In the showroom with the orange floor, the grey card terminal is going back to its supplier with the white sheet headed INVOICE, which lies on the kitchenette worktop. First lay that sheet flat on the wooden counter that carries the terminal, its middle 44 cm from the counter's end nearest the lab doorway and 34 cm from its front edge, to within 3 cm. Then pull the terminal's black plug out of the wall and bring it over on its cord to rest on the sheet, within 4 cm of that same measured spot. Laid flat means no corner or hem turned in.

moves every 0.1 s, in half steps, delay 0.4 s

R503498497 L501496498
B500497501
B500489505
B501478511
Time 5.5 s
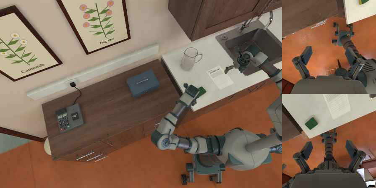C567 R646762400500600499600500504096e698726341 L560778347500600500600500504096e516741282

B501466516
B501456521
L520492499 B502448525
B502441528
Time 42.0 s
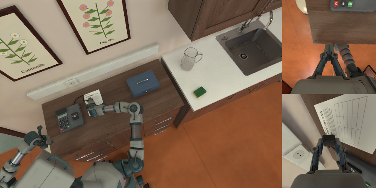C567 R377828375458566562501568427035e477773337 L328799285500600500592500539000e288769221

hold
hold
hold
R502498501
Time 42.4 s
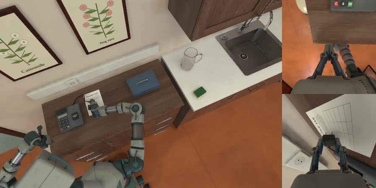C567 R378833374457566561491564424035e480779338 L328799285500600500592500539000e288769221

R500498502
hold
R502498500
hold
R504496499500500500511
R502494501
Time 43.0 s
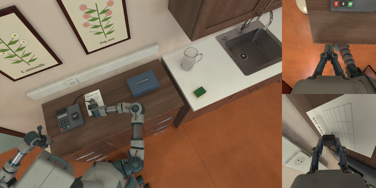C567 R378833375457567561492564424035e480779338 L328799285500600500592500539000e288769221

R503492503500500500516
R503494503
R503494497 L504496499500500500520
R502482483e498488499
R501466469e498476499 L504496499500500500531
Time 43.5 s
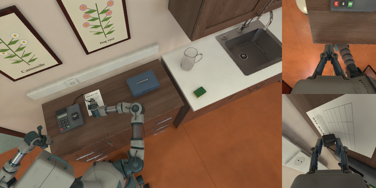C567 R378833375457567561492564424046e480779338 L328799285500600500592500539000e288769221

R501460463
R505460460502498500505 L501498498500500500517
R515462461505494495500
R523460459507490488511 L504496499500500502514
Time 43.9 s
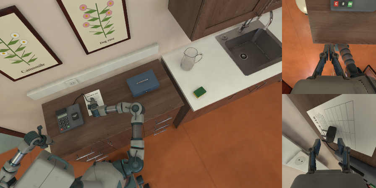C567 R378832374457567561492564424052e480778338 L328799285500600500592500539007e288769221

R533450449512488481500
R540438437513484478507e516440482 L503496497500500500514
R543432430515482478500
R543434430515484478504 L501498498500500500514
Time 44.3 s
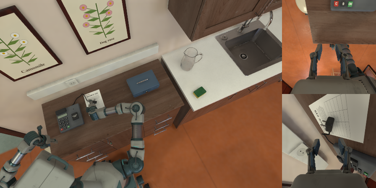C567 R380823365457566561496566425059e482770336 L328799285500600500592500539044e288769221

R537444442512486481500
R530456456508490484500
R519474475506494490500 L504496501
hold
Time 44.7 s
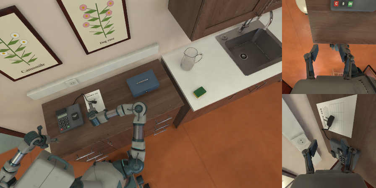C567 R386812353459566563512572432071e486761333 L328799285500600500592500539063e288769221

hold
hold
hold
hold
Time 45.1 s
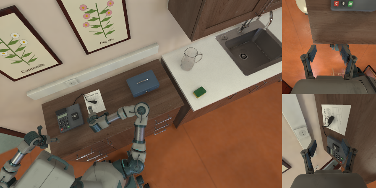C567 R392803343461566565526575439075e489753330 L328799285500600500592500539074e288769222

hold
L504496499
hold
hold
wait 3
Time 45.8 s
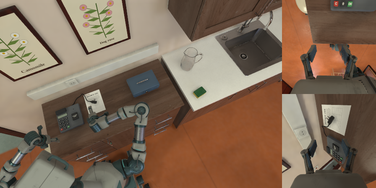C567 R392803344461566565526575439075e489753330 L329799285500600500592500539074e288769222

hold
hold
hold
hold
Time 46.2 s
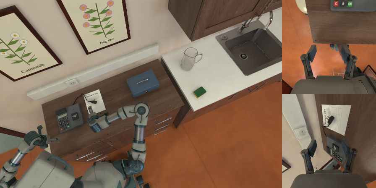C567 R392803344461566565526575439075e489753330 L329799285500600500592500539074e288769222

hold
hold
hold
hold
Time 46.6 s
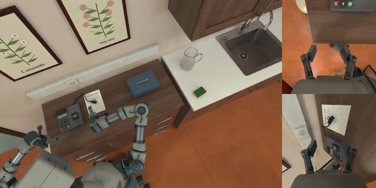C567 R392803344461566565526575439075e489753330 L329799285500600500592500539074e288769222

hold
hold
hold
hold
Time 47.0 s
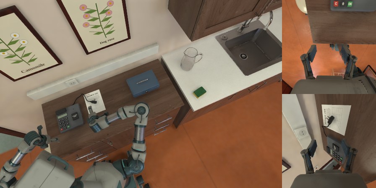C567 R392803344461566565526575439075e489753330 L329799285500600500592500539074e288769222

done
